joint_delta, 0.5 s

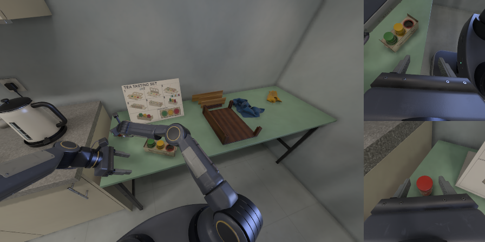R joints -19 85 37 42 90 -27 41, 721 233 65, 68 45 -58, 55 -83 0, 75. L joints 8 10 1 118 27 54 71, 378 134 157, 6 -67 -74, -100 -9 0, 75. Torso joints 432. Camera 52 -22 671, 70 -21 -69, -29 -96 0

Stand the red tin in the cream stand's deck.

R498499494503492503510459
